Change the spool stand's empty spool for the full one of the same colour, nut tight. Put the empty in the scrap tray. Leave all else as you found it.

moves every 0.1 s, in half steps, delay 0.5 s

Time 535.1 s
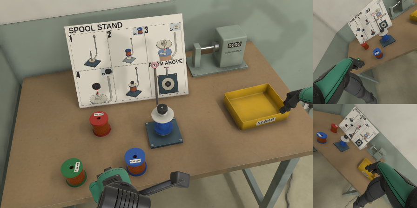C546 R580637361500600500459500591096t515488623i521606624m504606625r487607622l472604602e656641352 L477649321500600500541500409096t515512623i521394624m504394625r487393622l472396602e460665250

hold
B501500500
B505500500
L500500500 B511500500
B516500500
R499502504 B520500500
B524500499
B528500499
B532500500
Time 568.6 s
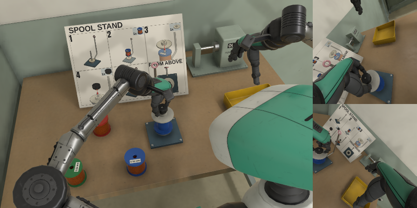C546 R557637415500600500460500592096t515488623i521606624m504606625r487607622l472604602e633641405 L497668407500600499439500421020t515478625i516429625m506457574r490460566l479460559e440630317

hold
Lt500498500
L503498500t500494500i499504500
hold
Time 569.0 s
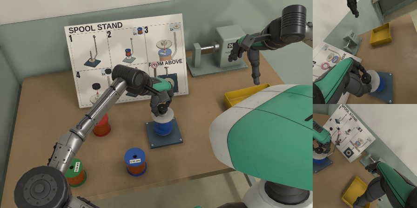C546 R557637415500600500460500592096t515488623i521606624m504606625r487607622l472604602e633641405 L497668407501600500435501424020t515478625i516429625m506457574r490460566l479460559e440631317

L500498500t500495500
Lt500500499i500502500
Lt501494498i501505499
L500500500t501488497i502510498m500500497r500499498l500500498
Lt502483496i502514496r500500497
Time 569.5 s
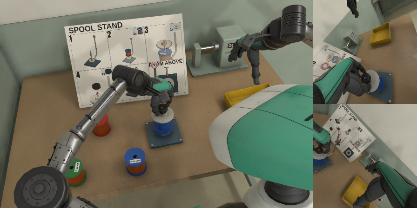C546 R557637415500600500460500592096t515488623i521606624m504606625r487607622l472604602e633641405 L497668407501600500435500424017t515475625i515430625m506457574r490460566l479460559e440631317

Lm500500497r500500497l501500497
Lm500500497r500500497
Lm500500497r500500497l501500498
Lm500500497r500500497l500500498
Lm500500497r500500497l500500498
hold
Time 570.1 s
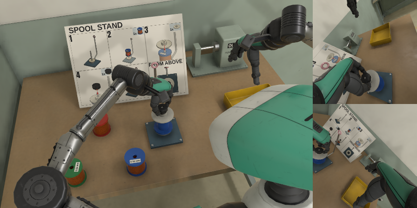C546 R557637415500600500460500592096t515488623i521606624m504606625r487607622l472604602e633641405 L497668407501600500435500424014t515473624i515432625m506457571r490460563l479460558e440631317

Lm500500497r500499498l500499498
hold
hold
L500500500500492500500m500499498r499499498l500499498
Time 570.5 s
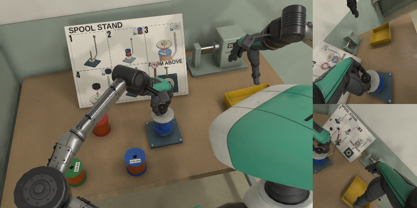C546 R557637415500600500460500592096t515488623i521606624m504606625r487607622l472604602e633641405 L497668407501600500435500424014t515473624i515433625m507457568r490460560l479460555e440631317

L500500500500470500500
L500498500500448500500
L500500500500438500500m500499500r500498499
L501500499500438500500
L501498499499438501500
L500498500500444500500
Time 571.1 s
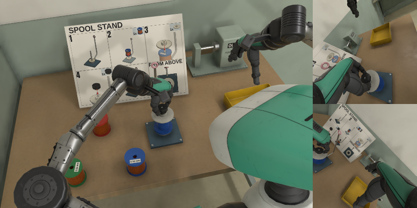C546 R557637415500600500460500592096t515488623i521606624m504606625r487607622l472604602e633641405 L497668407501600500437500422014t515473624i515433625m507457564r490459557l479459552e440631317

L500498500501468501500
hold
L500498500500498500500
hold
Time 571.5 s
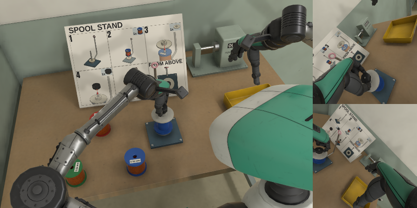C546 R557637415500600500460500592096t515488623i521606624m504606625r487607622l472604602e633641405 L497668407501600500474500404014t515473624i515432625m507455563r490457556l478458551e441626314

hold
hold
hold
hold
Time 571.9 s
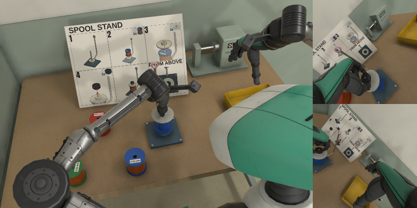C546 R557637415500600500460500592096t515488623i521606624m504606625r487607622l472604602e633641405 L497668407500600500499500400014t515473624i515432625m507455563r490457556l478458551e442623316

L500496500
hold
L500494500
hold
L500500500
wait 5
